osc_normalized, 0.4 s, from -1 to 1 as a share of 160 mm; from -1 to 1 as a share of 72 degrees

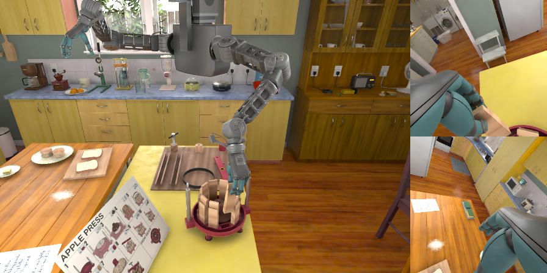R 602 -198 1525, 0 0 -100, 100 0 0, 96, tips 15 -12 123, 21 106 124, 4 106 125, -13 107 122. L 501 628 1115, 4 -13 -99, -50 -86 9, 13, tips 14 -33 124, 24 -61 125, 6 -61 125, -10 -43 56. Base. Camera 1124 1054 1692, -67 -60 -44, -67 74 0

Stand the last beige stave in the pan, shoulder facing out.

[0.000, 0.000, 0.000, 0.000, 0.000, 0.000, -1.00, 0.000, 0.000, 0.000, 0.000, 0.000, 0.000, 0.000, 0.000, 0.000, 0.000, 0.000, 0.000, -0.028, -0.052, -0.273, 0.000, 0.000, 0.000, 1.00, 0.000, 0.000, 0.000, 0.000, 0.000, 0.000, 0.000, 0.000, 0.000, 0.000, 0.000, 0.000, 0.000, 0.000, 0.000]
